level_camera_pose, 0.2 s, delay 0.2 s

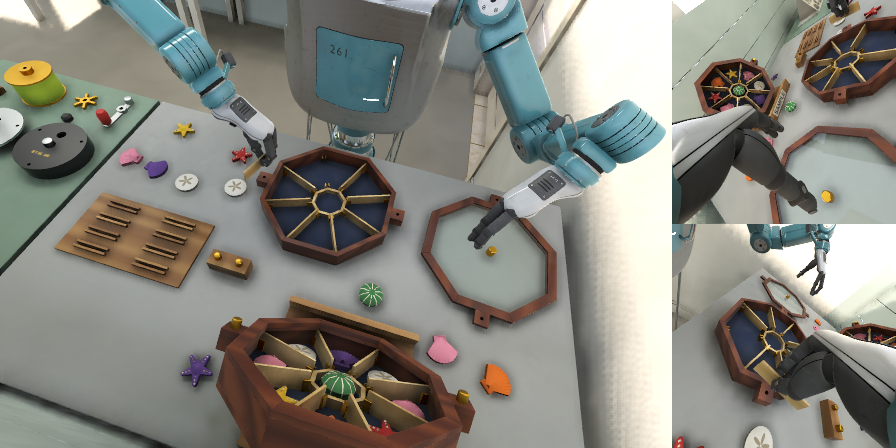R -117 530 507, 6 100 1, 86 -5 -51, 0, tips 15 40 124, 20 54 125, 4 53 126. L 336 496 329, 0 100 0, 87 0 50, 96, tips 15 12 123, 21 -106 124, 4 -106 125. Base. Camera 629, 6 84 54, 100 -7 0
R471632377506600501586495449000t500500500i500500500m500500500 L584624332500600500587500550096t500500500i500500500m500500500 B500500500

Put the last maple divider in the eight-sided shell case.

R498633385508600501599492491000t502516494i499490496m501494497
